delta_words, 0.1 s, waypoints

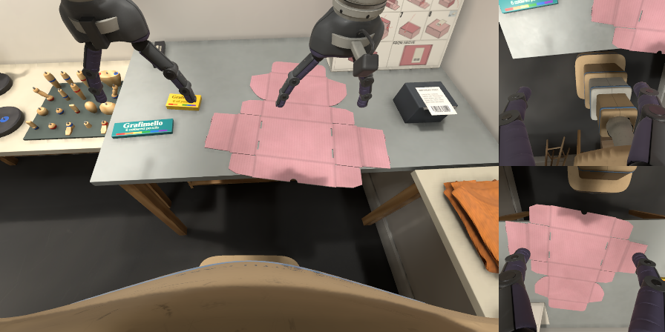R 130 289 301, 0 100 0, -100 0 0, 126, tips 0 -74 146, 0 74 147. L -173 261 284, 0 100 0, 100 0 0, 126, tips 0 75 146, 0 -74 147. Base. Head 0 60. Camera 563, 0 87 50, 100 0 0

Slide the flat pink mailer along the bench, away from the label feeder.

R right 1 tipaway 0 L right 1 tipaway 0 B506422518 E500499
